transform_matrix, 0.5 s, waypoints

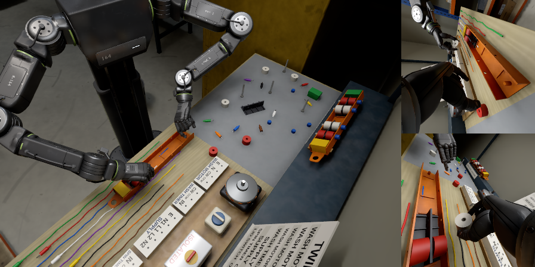R 507 -143 943, 4 21 -98, 38 90 21, 20, tips 13 16 105, 14 58 105, 5 38 53, -9 36 47, -18 35 43. L 420 92 944, 55 18 -81, -38 92 -6, 33, tips 12 -8 104, 13 -71 105, 5 -37 62, -9 -34 55, -18 -33 50. Base. Camera 962 -238 1748, -50 35 -79, 57 82 1
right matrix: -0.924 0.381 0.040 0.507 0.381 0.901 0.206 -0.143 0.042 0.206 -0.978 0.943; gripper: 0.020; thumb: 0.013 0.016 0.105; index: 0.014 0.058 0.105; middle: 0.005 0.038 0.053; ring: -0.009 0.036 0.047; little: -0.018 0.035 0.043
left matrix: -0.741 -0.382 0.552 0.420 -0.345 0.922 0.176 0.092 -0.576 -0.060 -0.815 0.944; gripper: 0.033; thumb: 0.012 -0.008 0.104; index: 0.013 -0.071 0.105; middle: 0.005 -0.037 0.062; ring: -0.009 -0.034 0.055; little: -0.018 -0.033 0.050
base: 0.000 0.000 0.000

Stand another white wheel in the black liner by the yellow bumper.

right matrix: -0.893 -0.052 0.447 0.452 -0.021 0.997 0.074 -0.131 -0.449 0.057 -0.892 0.958; gripper: 0.005; thumb: 0.015 0.035 0.100; index: 0.016 0.039 0.099; middle: 0.005 0.038 0.052
left matrix: -0.633 -0.484 0.604 0.323 -0.355 0.875 0.329 0.291 -0.688 -0.006 -0.726 0.924; gripper: 0.034; thumb: 0.013 -0.008 0.104
